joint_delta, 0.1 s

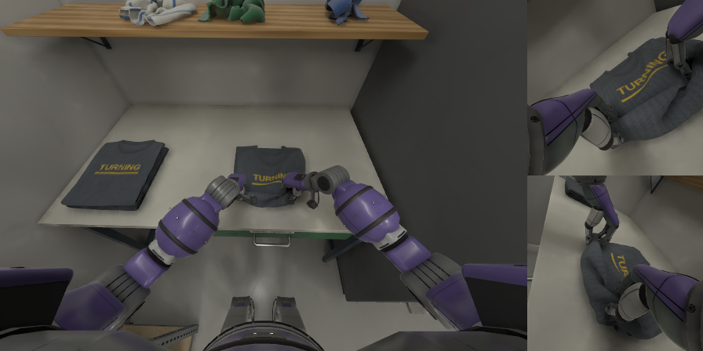R joints 22 28 -33 94 43 -55 -20, 411 -101 826, 0 0 -100, 68 74 0, 2, tips 22 40 124, 21 59 126, 4 56 124, -12 52 120. L joints 17 20 -38 101 -1 -66 39, 414 86 827, 0 0 -100, -100 7 0, 10, tips 14 -33 125, 22 -58 126, 4 -59 125, -13 -52 121. Torso joints 538. Base. Head 0 54. Camera 78 0 1423, 58 0 -81, 0 -100 0

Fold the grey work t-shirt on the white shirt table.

R502497498490500505495498t496521491i499483494m500496498r500501501 L499498499490498508501490t502485496i499508498m500504499r500499500 B500500500
